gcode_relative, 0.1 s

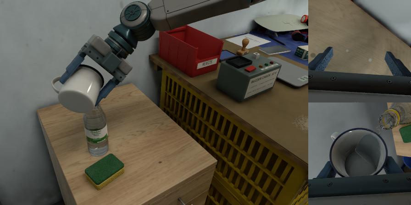R 527 -783 265, 75 1 -66, -64 28 -72, 81. L 711 238 438, 45 0 -89, 44 -87 22, 110. Camera 658 -304 569, -47 -67 -58, -83 55 5

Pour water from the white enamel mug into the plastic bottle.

T1 G91 G1 X0.2 Y0.3 Z-1.0 A-0.9 B0.7 C0.0 S71.1
